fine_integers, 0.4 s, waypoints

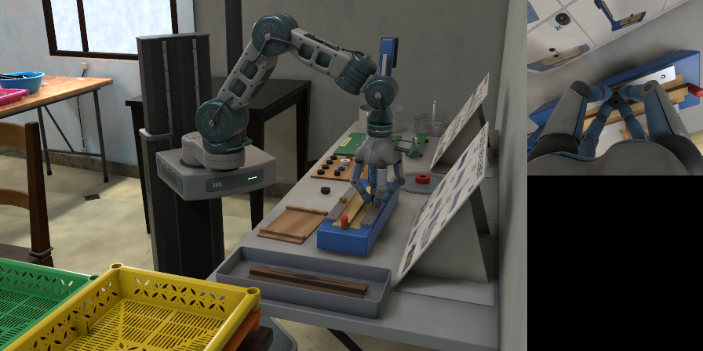R 536 260 92, -1 0 -100, -48 -88 1, 21, tips 0 -19 156, 21 0 157, 0 20 157, -18 0 157. Base. Camera 1570 -578 613, -84 43 -33, 46 89 -2
53557,26004,9190,30398,-7718,-78,2055,0,-1930,15634,2139,0,15692,0,2025,15672,-1814,0,15708,0,0,0

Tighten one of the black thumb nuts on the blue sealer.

53674,26029,9243,31158,-4310,16,3083,0,-2535,15597,2748,0,15644,0,2659,15614,-2445,0,15678,-8,0,2
